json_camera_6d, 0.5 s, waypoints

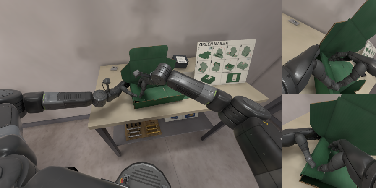R 1 -21 609, -27 71 65, -18 -70 69, 82, tips 28 2 126, 23 97 126, 4 100 125, -12 100 121, -27 99 105. L -34 -40 617, 95 10 30, 15 70 -70, 96, tips 14 26 115, 22 -119 116, 4 -120 117, -12 -121 113, -28 -116 93. Base. Head 13 45. Camera 1385, -1 -68 -73
{"right": {"position": [0.001, -0.021, 0.609], "rotation": [-0.945, -0.071, -0.319, -0.179, -0.705, 0.687], "gripper": 0.082, "thumb": [0.028, 0.002, 0.126], "index": [0.023, 0.097, 0.126], "middle": [0.004, 0.100, 0.125], "ring": [-0.012, 0.100, 0.121], "little": [-0.027, 0.099, 0.105]}, "left": {"position": [-0.034, -0.040, 0.617], "rotation": [0.277, -0.712, -0.646, 0.148, 0.695, -0.703], "gripper": 0.096, "thumb": [0.014, 0.026, 0.115], "index": [0.022, -0.119, 0.116], "middle": [0.004, -0.120, 0.117], "ring": [-0.012, -0.121, 0.113], "little": [-0.028, -0.116, 0.093]}, "base": [0.000, 0.000, 0.000], "head": [0.229, 0.782]}

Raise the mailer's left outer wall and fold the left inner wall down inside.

{"right": {"position": [0.001, -0.035, 0.580], "rotation": [-0.940, -0.087, -0.331, -0.199, -0.648, 0.736], "gripper": 0.090, "thumb": [0.015, -0.006, 0.125], "index": [0.021, 0.099, 0.125], "middle": [0.005, 0.099, 0.126], "ring": [-0.012, 0.100, 0.121], "little": [-0.027, 0.099, 0.105]}, "left": {"position": [-0.033, -0.037, 0.619], "rotation": [0.277, -0.701, -0.657, 0.151, 0.708, -0.690], "gripper": 0.096, "thumb": [0.005, 0.024, 0.115], "index": [0.021, -0.117, 0.117], "middle": [0.004, -0.120, 0.117], "ring": [-0.012, -0.121, 0.113], "little": [-0.028, -0.117, 0.092]}, "base": [0.000, 0.000, -0.001], "head": [0.228, 0.782]}
